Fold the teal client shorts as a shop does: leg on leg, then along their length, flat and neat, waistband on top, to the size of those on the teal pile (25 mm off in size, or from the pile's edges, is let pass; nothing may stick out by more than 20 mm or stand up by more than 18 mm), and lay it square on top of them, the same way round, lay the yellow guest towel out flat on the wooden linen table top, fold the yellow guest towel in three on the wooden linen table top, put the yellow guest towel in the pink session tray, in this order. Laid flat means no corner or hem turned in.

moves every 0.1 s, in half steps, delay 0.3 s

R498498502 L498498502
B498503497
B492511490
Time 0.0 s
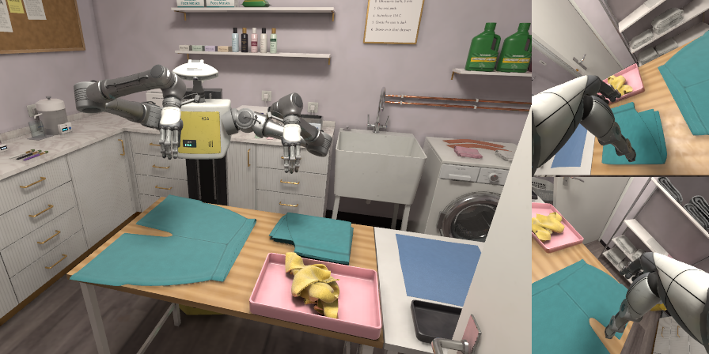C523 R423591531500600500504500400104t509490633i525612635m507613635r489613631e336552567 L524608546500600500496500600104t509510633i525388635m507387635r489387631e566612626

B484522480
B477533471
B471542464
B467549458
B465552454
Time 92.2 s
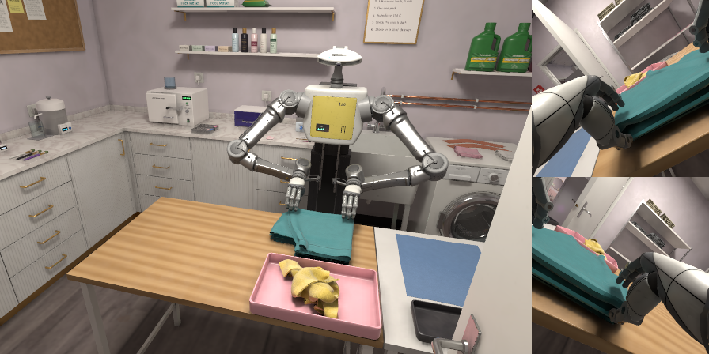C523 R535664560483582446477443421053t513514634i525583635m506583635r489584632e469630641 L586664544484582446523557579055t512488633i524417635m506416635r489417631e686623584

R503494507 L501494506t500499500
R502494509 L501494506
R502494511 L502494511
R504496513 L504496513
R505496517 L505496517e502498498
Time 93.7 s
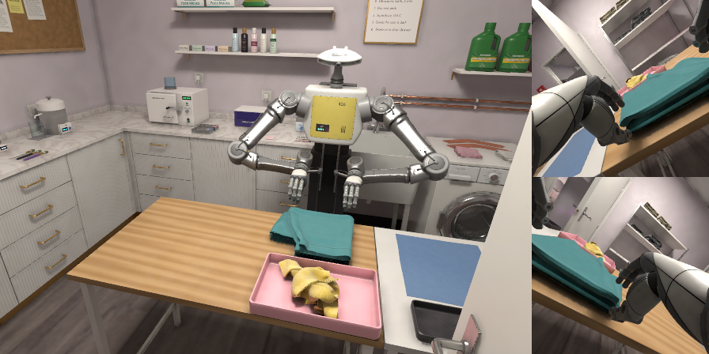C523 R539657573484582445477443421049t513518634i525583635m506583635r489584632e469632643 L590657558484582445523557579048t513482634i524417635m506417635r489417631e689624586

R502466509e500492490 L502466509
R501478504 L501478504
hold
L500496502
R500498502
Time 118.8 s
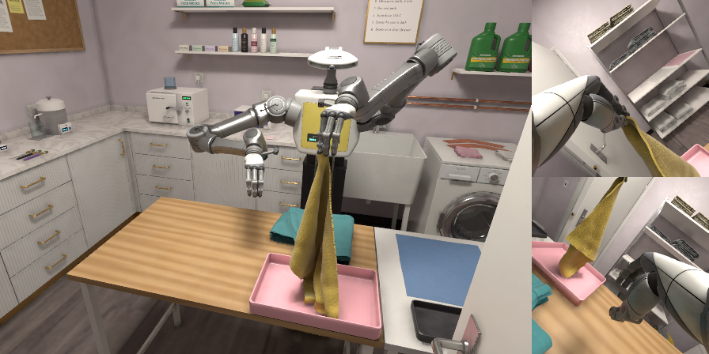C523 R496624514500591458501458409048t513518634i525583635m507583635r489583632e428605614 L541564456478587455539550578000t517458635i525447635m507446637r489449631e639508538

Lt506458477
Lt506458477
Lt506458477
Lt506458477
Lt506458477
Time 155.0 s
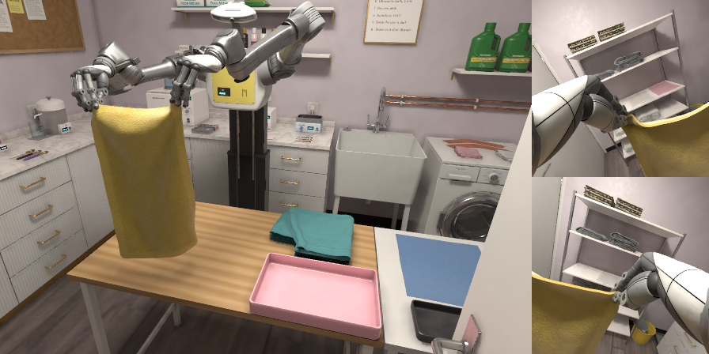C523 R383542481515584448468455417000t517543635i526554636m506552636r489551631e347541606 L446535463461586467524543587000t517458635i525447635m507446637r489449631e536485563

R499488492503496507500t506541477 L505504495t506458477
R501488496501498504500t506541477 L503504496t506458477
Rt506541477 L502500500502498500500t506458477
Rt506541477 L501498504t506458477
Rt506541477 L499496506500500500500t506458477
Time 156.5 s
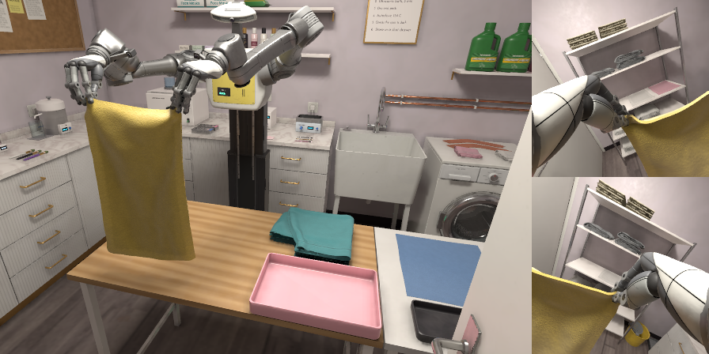C523 R383538476510589455477458412000t517543635i526554636m506552636r489551631e352532601 L447538459460586469523542588000t517458635i525447635m507446637r489449631e535488561

Rt506541477 Lt506458477
Rt506541477 Lt506458477
Rt506541477 Lt506458477
Rt506541477 Lt506458477
Rt506541477 Lt506458477
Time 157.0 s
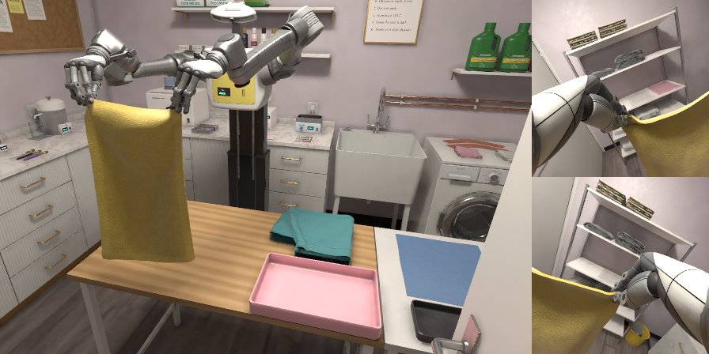C523 R383538476510589455477458412000t517543635i526554636m506552636r489551631e352532601 L447538459460586469523542588000t517458635i525447635m507446637r489449631e535488561

Rt506541477 Lt506458477
Rt506541477 Lt506458477
Rt506541477 Lt506458477
Rt506541477 Lt506458477
Rt506541477 Lt506458477
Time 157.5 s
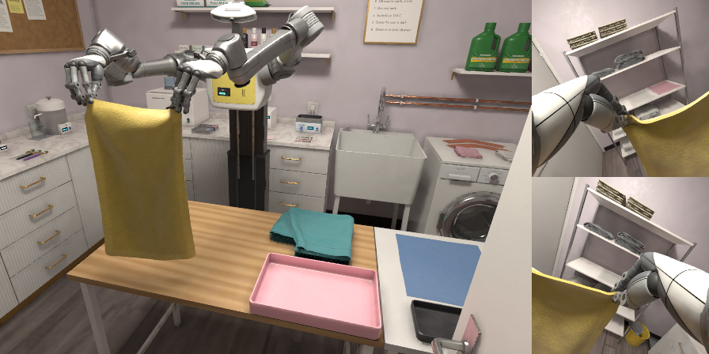C523 R383538476510589455477458412000t517543635i526554636m506552636r489551631e352532601 L447538459460586469523542588000t517458635i525447635m507446637r489449631e535488561

Rt506541477 Lt506458477
Rt506541477 Lt506458477
Rt506541477 Lt506458477
Rt506541477 Lt506458477
Rt506541477 Lt506458477
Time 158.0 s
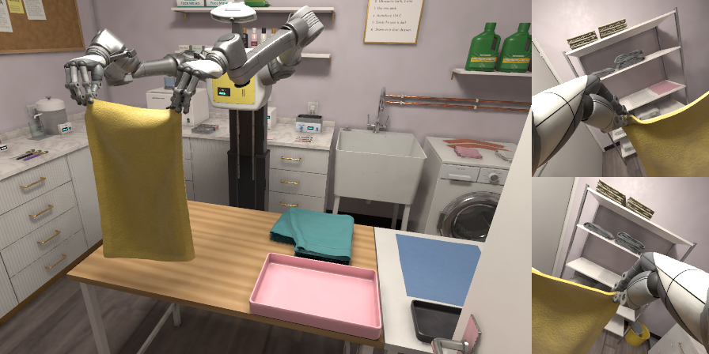C523 R383538476510589455477458412000t517543635i526554636m506552636r489551631e352532601 L447538459460586469523542588000t517458635i525447635m507446637r489449631e535488561

Rt506541477 Lt506458477
Rt506541477 Lt506458477
Rt506541477 Lt506458477
Rt506541477 Lt506458477
Rt506541477 Lt506458477
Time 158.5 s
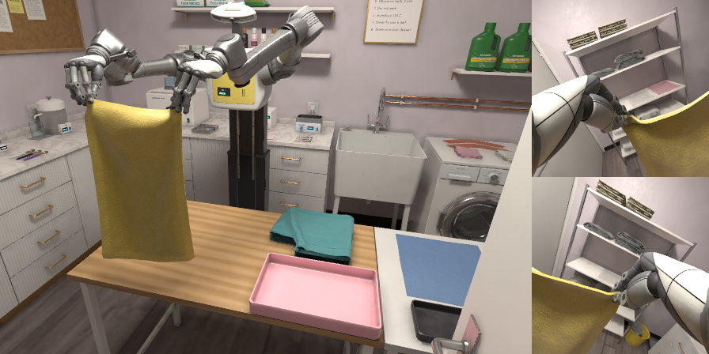C523 R383538476510589455477458412000t517543635i526554636m506552636r489551631e352532601 L447538459460586469523542588000t517458635i525447635m507446637r489449631e535488561

Rt506541477 Lt506458477
Rt506541477 Lt506458477
Rt506541477 Lt506458477
Rt506541477 Lt506458477
Rt506541477 Lt506458477
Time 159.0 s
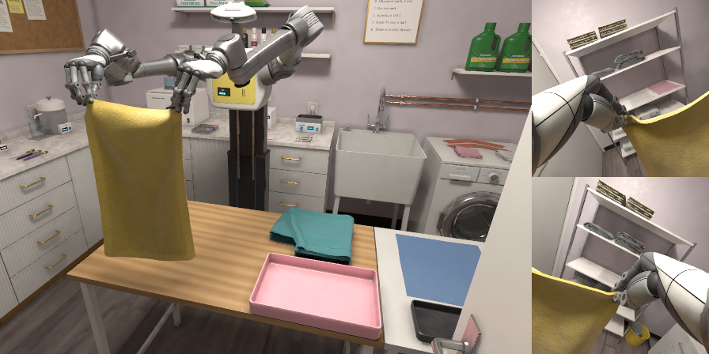C523 R383538476510589455477458412000t517543635i526554636m506552636r489551631e352532601 L447538459460586469523542588000t517458635i525447635m507446637r489449631e535488561

Rt506541477 Lt506458477
Rt506541477 Lt506458477
Rt506541477 Lt506458477
Rt506541477 Lt506458477
Rt506541477 Lt506458477
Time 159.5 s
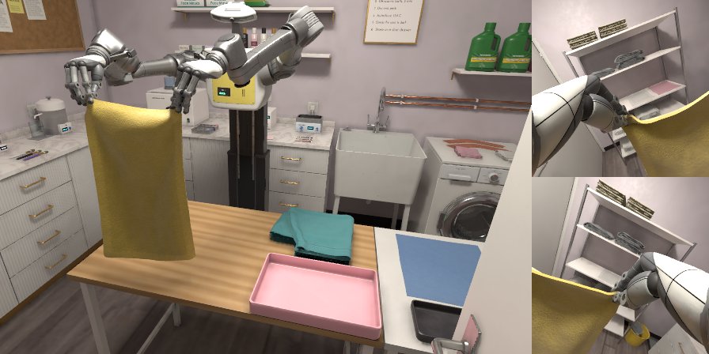C523 R383538476510589455477458412000t517543635i526554636m506552636r489551631e352532601 L447538459460586469523542588000t517458635i525447635m507446637r489449631e535488561

Rt506541477 Lt506458477
Rt506541477 Lt506458477
Rt506541477 Lt506458477
Rt506541477 Lt506458477
Rt506541477 Lt506458477
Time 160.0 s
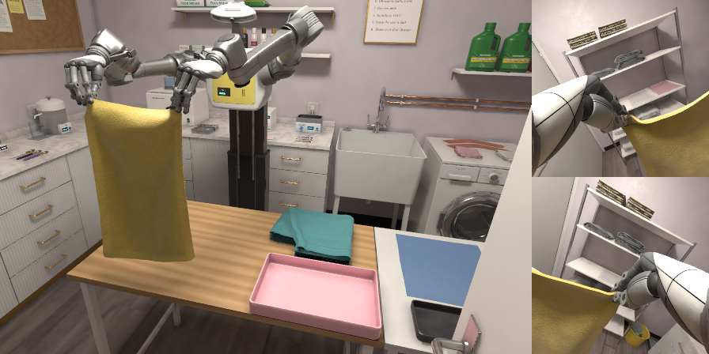C523 R383538476510589455477458412000t517543635i526554636m506552636r489551631e352532601 L447538459460586469523542588000t517458635i525447635m507446637r489449631e535488561

Rt506541477 Lt506458477
Rt506541477 Lt506458477
Rt506541477 Lt506458477
Rt506541477 Lt506458477
Rt506541477 Lt506458477
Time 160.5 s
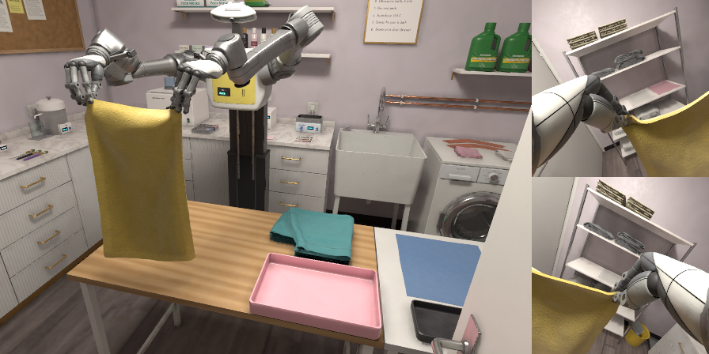C523 R383538476510589455477458412000t517543635i526554636m506552636r489551631e352532601 L447538459460586469523542588000t517458635i525447635m507446637r489449631e535488561

Rt506541477 Lt506458477
Rt506541477 Lt506458477
Rt506541477 Lt506458477
Rt506541477 Lt506458477 B501500500
Rt506541477 Lt506458477 B508500500
Rt506541477 Lt506458477 B518499501
Rt506541477 L498502498t506458477 B526498502
Rt506541477 Lt506458477 B527498502
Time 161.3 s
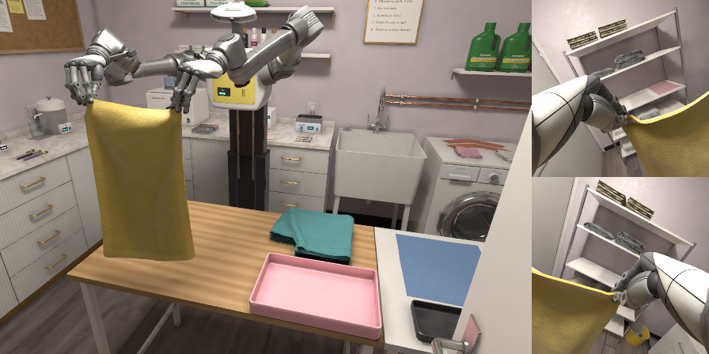C523 R383537476510589455477458412000t517543635i526554636m506552636r489551631e351532600 L447537459460586469523543588000t517458635i525447635m507446637r489449631e534488560

Rt506541477 Lt506458477 B521499501
Rt506541477 Lt506458477 B511500500
Rt506541477 Lt506458477
Rt506541477 Lt506458477
Rt506541477 Lt506458477
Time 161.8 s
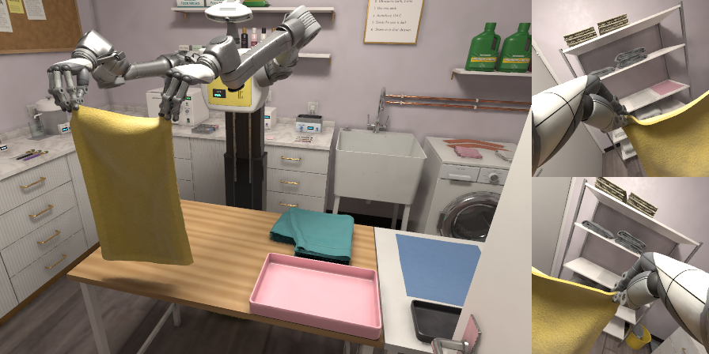C523 R379540462510589455477459412000t517543635i526554636m506552636r489551631e348532589 L443540445461587469522542588000t517458635i525447635m507446637r489449631e532488550

Rt506541477 Lt506458477
Rt506541477 Lt506458477
Rt506541477 Lt506458477
Rt506541477 Lt506458477
Rt506541477 Lt506458477
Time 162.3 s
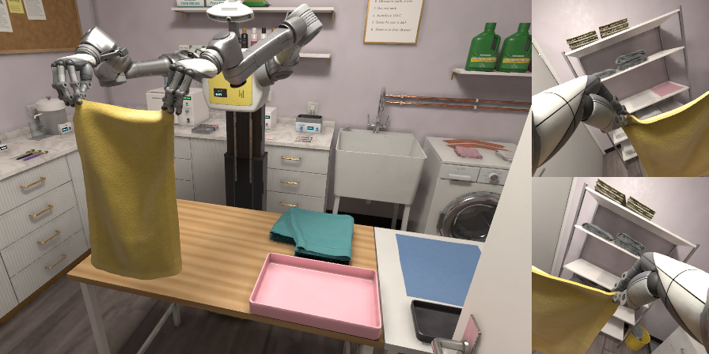C523 R380537466510589455477458412000t517543635i526554636m506552636r489551631e348532589 L445537449460586468522543588000t517458635i525447635m507446637r489449631e532488550

Rt506541477 Lt506458477
Rt506541477 Lt506458477
R498500498t506541477 L500500498t506458477
R493502480t506541477 L495504481t506458477
R490500468t506541477 L490504466t506458477
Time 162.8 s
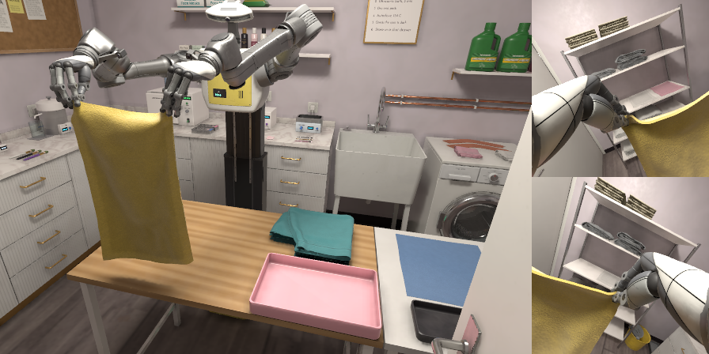C523 R380537465510589455477458412000t517543635i526554636m506552636r489551631e348532589 L445537449460586468522543588000t517458635i525447635m507446637r489449631e532488550

R486498457t506541477 L488502457t506458477
R484498454t506541477 L488498455t506458477
R485496461t506541477 L489496459t506458477
R489496470t506541477 L492496468t506458477
R495496485t506541477 L495494485498500500500t506458477
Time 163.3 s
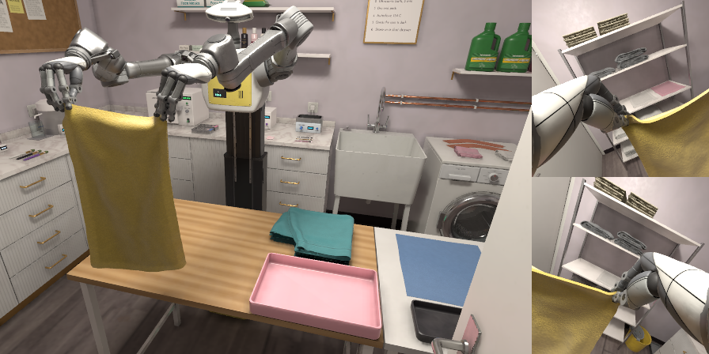C523 R377538455510589455477458412000t517543635i526554636m506552636r489551631e356530584 L442538439460586469523542588000t517458635i525447635m507446637r489449631e521490548

Rt506541477 Lt506458477
Rt506541477 Lt506458477
Rt506541477 Lt506458477
Rt506541477 Lt506458477
Rt506541477 Lt506458477
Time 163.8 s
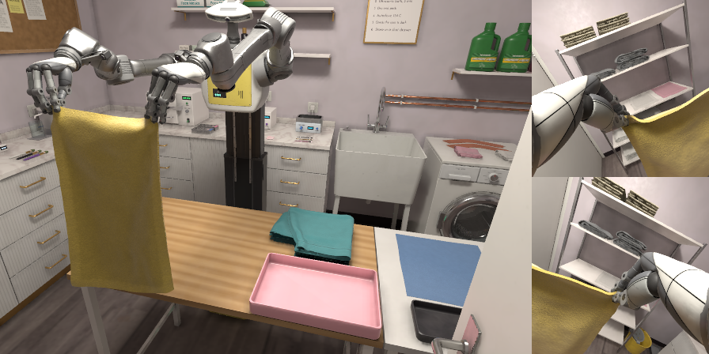C523 R376538450510589455477458412000t517543635i526554636m506552636r489551631e361528581 L440537433460586469523542588000t517458635i525447635m507446637r489449631e511490548

Rt506541477 L504504509t506458477
Rt506541477 L504504511t506458477
Rt506541477 Lt506458477
Rt506541477 Lt506458477
Rt506541477 Lt506458477
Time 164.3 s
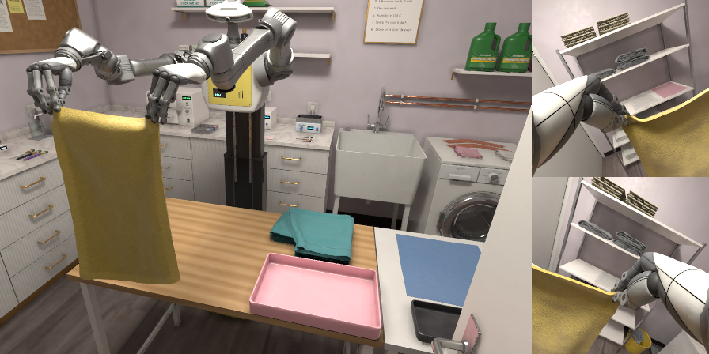C523 R376538450510589455477458412000t517543635i526554636m506552636r489551631e361528581 L441538433460586469523542588000t517458635i525447635m507446637r489449631e511490548

Rt506541477 Lt506458477
R501500504t506541477 L502502509t506458477
R501508504t506541477e511506494 L503510507t506458477e489520496
R501520506t506541477e511518494 L505522507t506458477e488532498
R501532506t506541477e511532494 L505536507t506458477e486544499
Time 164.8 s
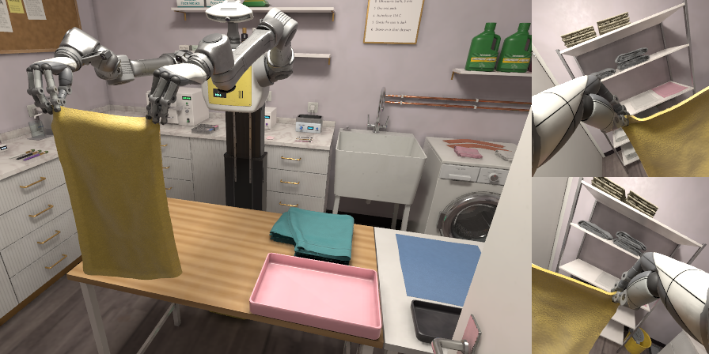C523 R376538450510589455477458412000t517543635i526554636m506552636r489551631e361528581 L441538434460586469523542588000t517458635i525447635m507446637r489449631e512491548

R501544504t506541477e514544492 L502548509t506458477e488554498
R502552502t506541477e514550492 L501556508t506458477e493560495
R501548504t506541477e511548494 L502552509t506458477e493556495
R501540504t506541477e511542494 L504544509t506458477e491550496
R501538506t506541477e511540494 L504540511t506458477e486548499
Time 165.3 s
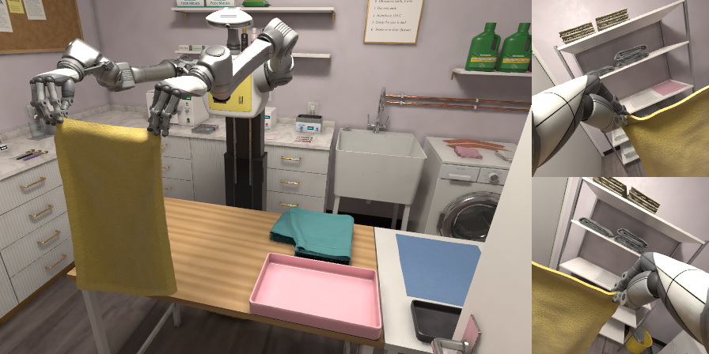C523 R376547450510589455477458412000t517543635i526554636m506552636r489551631e361534581 L441546433460586469523542588000t517458635i525447635m507446637r489449631e513498548

R501540506t506541477e513542494 L502542511t506458477e484548499
R501540506t506541477e514542492 L500542510t506458477e484548499
R501540504t506541477e514542492 L501542508t506458477e484548499
R501542504t506541477e513544494 L503546507t506458477e486550499
R501538504t506541477e513540494 L503542507t506458477e484548499
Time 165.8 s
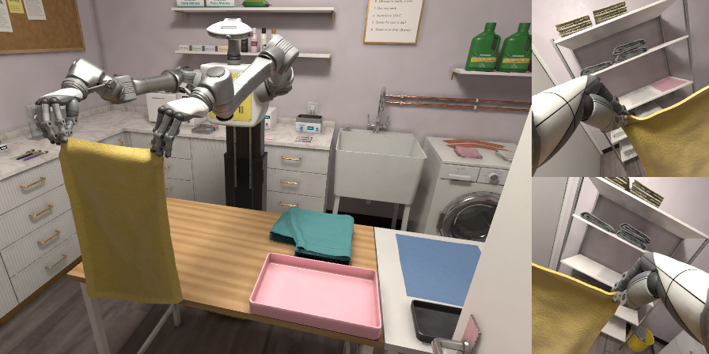C523 R376560451510589455477458412000t517543635i526554636m506552636r489551631e361549581 L441559434460586469523542588000t517458635i525447635m507446637r489449631e514513547

R501540504t506541477e511542494 L502542509t506458477e486548499
R501538504t506541477e511542494 L502542509t506458477e486548499
R501538506t506541477e513542494 L502540509t506458477e486548499
R501530504t506541477e514536492 L503532507t506458477e479540502
R501518504t506541477e514524492 L502520509t506458477e477526504
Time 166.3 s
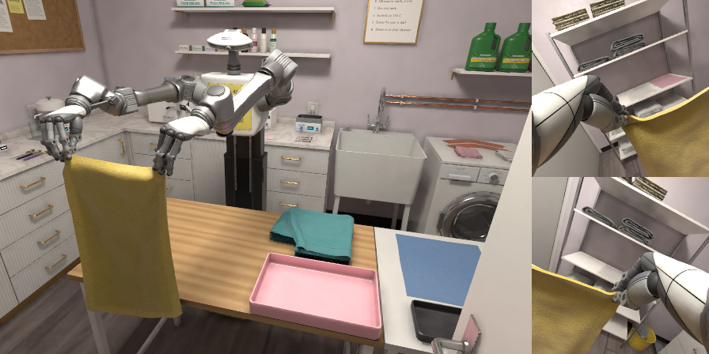C523 R376571450510589455477458412000t517543635i526554636m506552636r489551631e361560581 L441571434460586469523542588000t517458635i525447635m507446637r489449631e514524547

Rt506541477 Lt506458477e483512503
Rt506541477 Lt506458477
Rt506541477 Lt506458477
Rt506541477 Lt506458477
Rt506541477 Lt506458477
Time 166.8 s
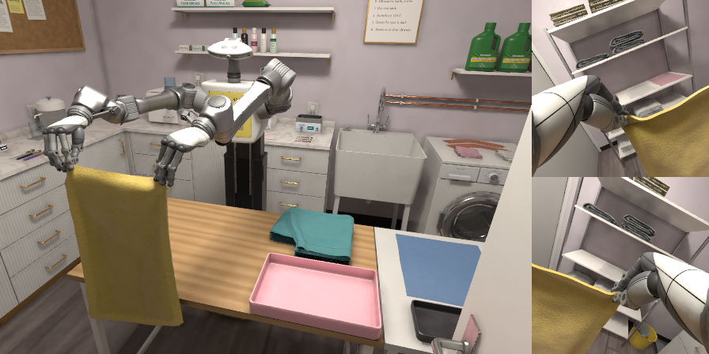C523 R376575450510589455477458412000t517543635i526554636m506552636r489551631e361565581 L441575434460586469523542588000t517458635i525447635m507446637r489449631e513529548

Rt506541477 Lt506458477
R502498511t506541477 L504504513t506458477
R505498517t506541477 L507502520t506458477
R506498523t506541477 L509504526t506458477
R509500528t506541477 L508502532t506458477
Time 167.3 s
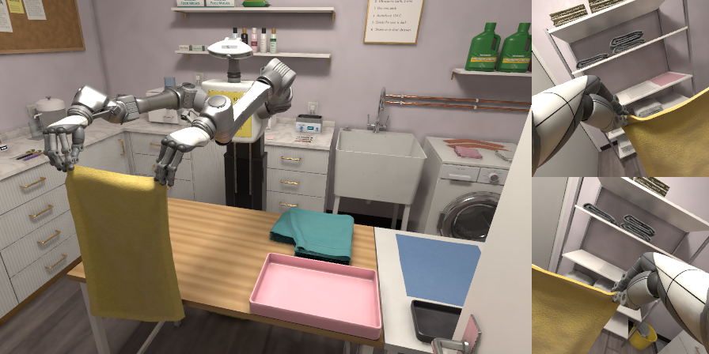C523 R376576450510589455477458412000t517543635i526554636m506552636r489551631e361565581 L441576434460586469523542588000t517458635i525447635m507446637r489449631e513529548

R510502534t506541477 L509504538t506458477
R511504541t506541477 L510506543t506458477
R512508547t506541477 L512508547t506458477
R513508551t506541477 L513510551t506458477
R513512553t506541477 L514512556t506458477
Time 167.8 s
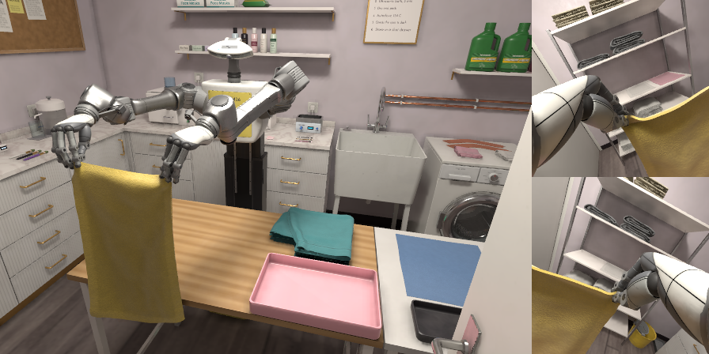C523 R378576457510588454477457412000t517543635i526554636m506552636r489551631e355568585 L443576440460586468523543588000t517458635i525447635m507446637r489449631e524531547

R514512554t506541477 L514514556t506458477
R514516554t506541477e471516527 L514518554t506458477
R514520554500500502500t506541477 L515520552t506458477
R515524552t506541477 L515526552500500502500t506458477
R513528549498498500500t506541477 L513528551498500502500t506458477e532524502
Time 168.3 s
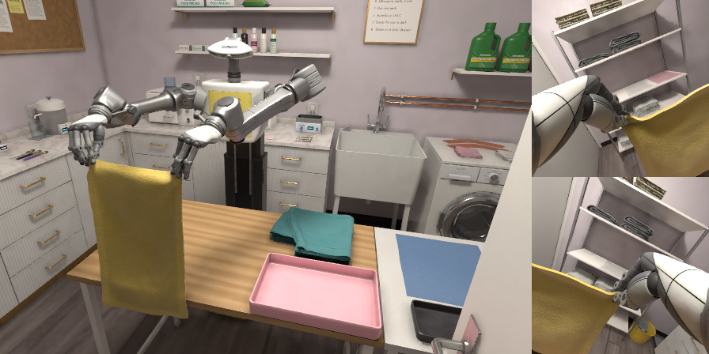C523 R381579470510588454477457413000t517543635i526554636m506552636r489551631e346573592 L446579453460586468522543588000t517458635i525447635m507446637r489449631e539533549

R514534547t506541477 L513532549t506458477
R511536549t506541477 L512534547t506458477
R514536547500500502500t506541477 L514538547500502500500t506458477
R514536547t506541477 L512538547498502502500t506458477
R512536547498500500500t506541477 L514536547498500502500t506458477
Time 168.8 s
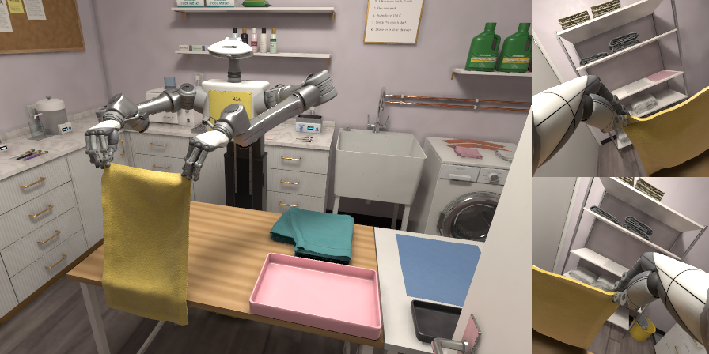C523 R384587482509588453478456413000t517543635i526554636m506552636r489551631e338580599 L449587466460585467522544587000t517458635i525447635m507446637r489449631e550538550

R512536547t506541477e485528526 L512536547t506458477e518526501
R512536547t506541477e487524524 L512534547498500500500t506458477e518522503
R512534547500498502500t506541477e489526524 L512534547t506458477e518526503
R512536545498498502500t506541477e491530525 L512536547t506458477e516528503
R512536545t506541477 L512536545498500502500t506458477e518526503
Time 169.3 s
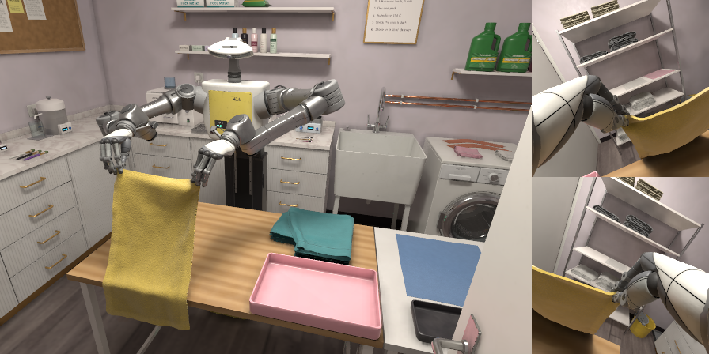C523 R387597496509587451477454414000t517543635i526554636m506552636r489551631e333590608 L453598479459584465522546586000t517458635i525447635m507446637r489449631e559546552

R512536545t506541477 L512536545t506458477
R512536545498500502500t506541477 L512536545t506458477
R512538545t506541477 L510538545t506458477
R512538543t506541477 L510536543498500500500t506458477
R511536541500500500500t506541477 L511536541t506458477
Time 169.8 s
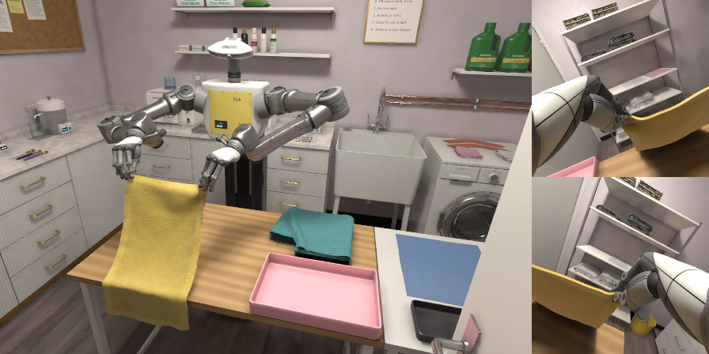C523 R390607507508586449478452415000t517543635i526554636m506552636r489551631e330598616 L456608491459583464521548585000t517458635i525447635m507446637r489449631e564553554

R511534539498500500500t506541477 L511536541498500502500t506458477
R510532536t506541477e498524522 L510532536t506458477e508524501
R508528532t506541477e498518520 L509528530t506458477e504518501
R507524526500500502500t506541477e499516516 L507522526t506458477e502516500
R506518521t506541477 L506518523498502500500t506458477e504514501
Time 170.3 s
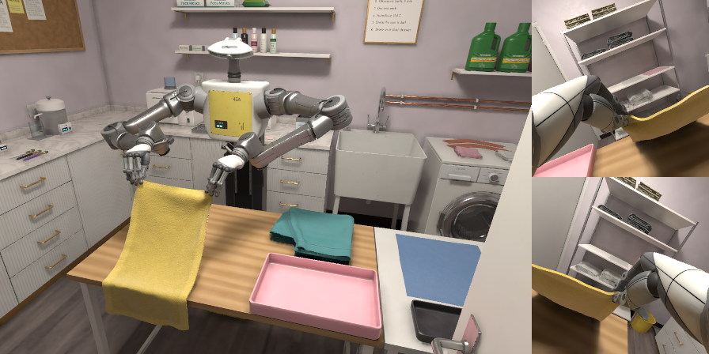C523 R393616516508585448478451416000t517543635i526554636m506552636r489551631e329605621 L458616500458583462521549584000t517458635i525447635m507446637r489449631e567560554

R503514517t506541477 L505514517t506458477e502512500
R504510513500498500500t506541477 L502510513500500500500t506458477
R502506509t506541477 L501506508t506458477
Rt506541477 L501500504t506458477
Rt506541477 Lt506458477
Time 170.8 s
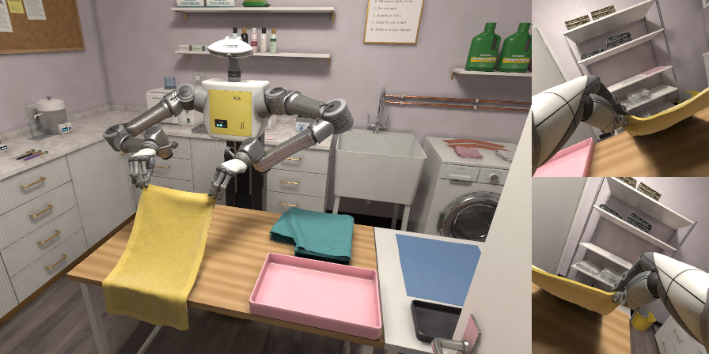C523 R394621522507585448478450416000t517543635i526554636m506552636r489551631e329609626 L459622505458582462522550584000t517458635i525447635m507446637r489449631e569563555

Rt506541477 Lt506458477
Rt506541477 Lt506458477
Rt506541477 Lt506458477
Rt506541477 L498496500t506458477
R498498502t506541477 L498494498t506458477
Rt506541477 L498494498t506458477
Rt506541477 Lt506458477
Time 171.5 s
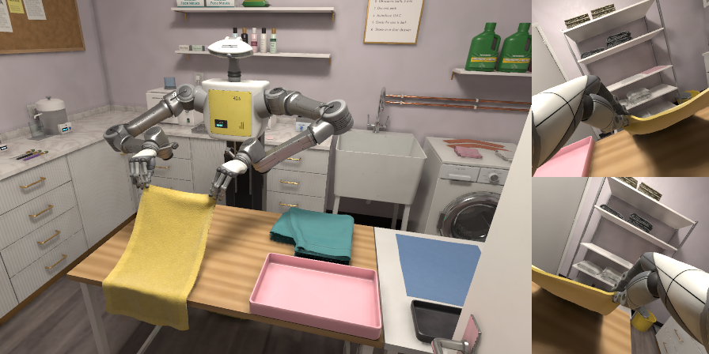C523 R394622522508585448479450416000t517543635i526554636m506552636r489551631e329609627 L460622506458582462522550584000t517458635i525447635m507446637r489449631e569564555

R500496502t506541477 Lt506458477
Rt506541477 Lt506458477
Rt506541477 Lt506458477
Rt506541477 Lt506458477
Rt506541477 Lt506458477
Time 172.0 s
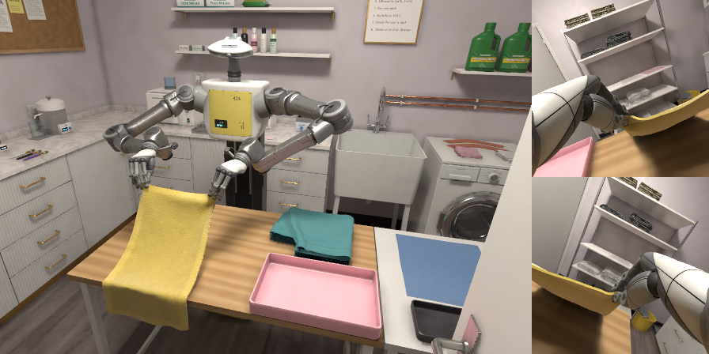C523 R394622522508585448479450416000t517543635i526554636m506552636r489551631e329609627 L459622505458582462522550584000t517458635i525447635m507446637r489449631e568564555

Rt506541477 Lt506458477
Rt506541477 Lt506458477
Rt506541477 Lt506458477
Rt506541477 Lt506458477
Rt506541477 Lt506458477 B493500500
Rt506541477 Lt506458477 B478500500
R503496507498500500500t506541477 Lt506458477 B462500500
Rt506541477 Lt506458477 B451500500
Rt506541477 Lt506458477 B446500500
Rt506541477 Lt506458477 B447500500
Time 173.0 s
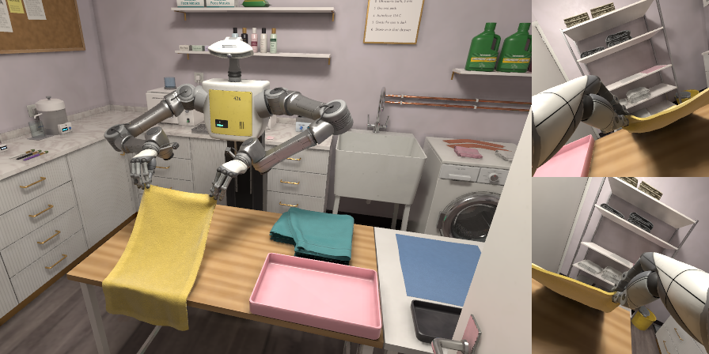C523 R396623528508585448479451416000t517543635i526554636m506552636r489551631e331609635 L461623511458583462522549584000t517458635i525447635m507446637r489449631e571564563

Rt506541477 L497504495t506458477 B454500500
Rt506541477 Lt506458477 B468500500
Rt506541477 Lt506458477 B484500500
Rt506541477 Lt506458477
Rt506541477 Lt506458477
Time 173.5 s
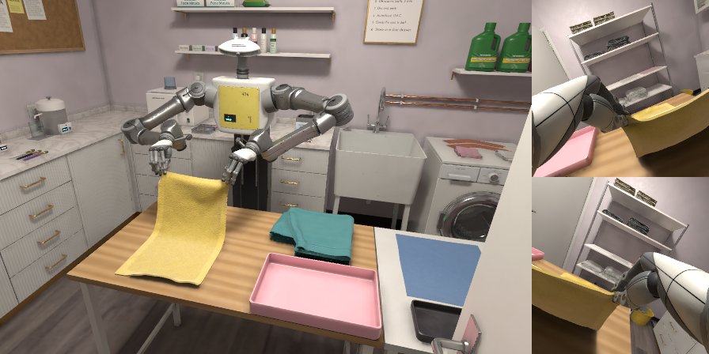C523 R403621555508584447478450416000t517543635i526554636m506552636r489551631e337610658 L468621538458582462521550584000t517458635i525447635m507446637r489449631e576564587

R500498502t506541477 Lt506458477
Rt506541477 Lt506458477
Rt506541477 Lt506458477
Rt506541477 Lt506458477
Rt506541477 Lt506458477
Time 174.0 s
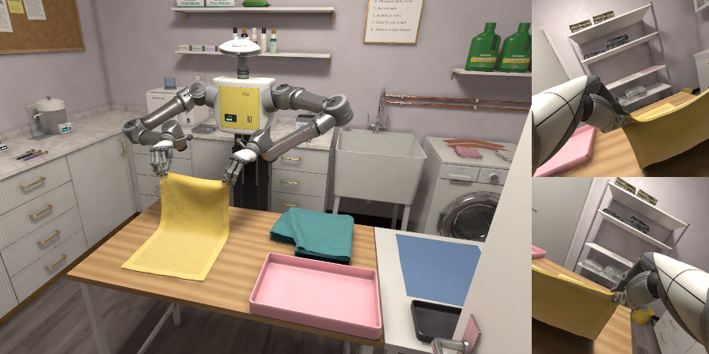C523 R402622554508585447478450416000t517543635i526554636m506552636r489551631e337610659 L467622537458582462522550584000t517458635i525447635m507446637r489449631e577564588

Rt506541477 Lt506458477
Rt506541477 Lt506458477
Rt506541477 Lt506458477
Rt506541477 Lt506458477
R501502504t506541477 L501500504t506458477
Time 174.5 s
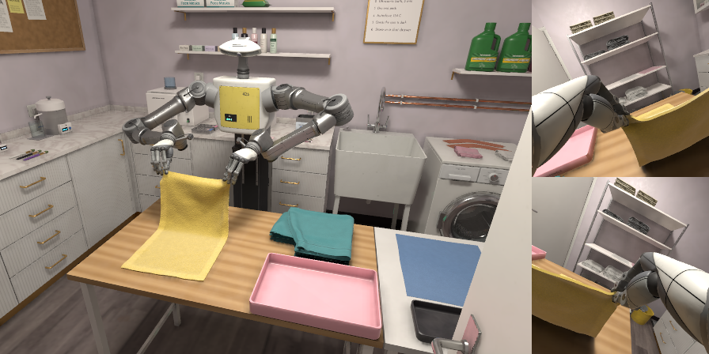C523 R402622554508585447478450416000t517543635i526554636m506552636r489551631e338610660 L467622538458582462522550584000t517458635i525447635m507446637r489449631e577564588

R501508506t506541477 L501506506t506458477
R502512509t506541477 L502512509t506458477
R504516511t506541477 L502516511t506458477
R503522515t506541477 L503522515t506458477
R505526517498500502500t506541477 L505528517498500500500t506458477
